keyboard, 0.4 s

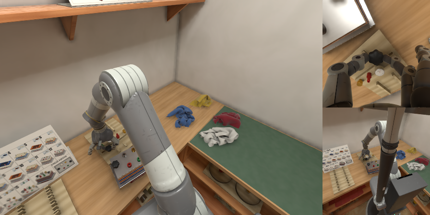R -329 745 474, -2 100 0, -100 -2 -8, 31, tips 0 -29 175, 30 101 174, 0 25 177, -30 98 175. Base. Head -35 41. Camera 1719, 0 66 75, 100 0 0

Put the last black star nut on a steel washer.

> d64 r60 s5 q22 x15 index 0 -5 2 ring 0 -2 1
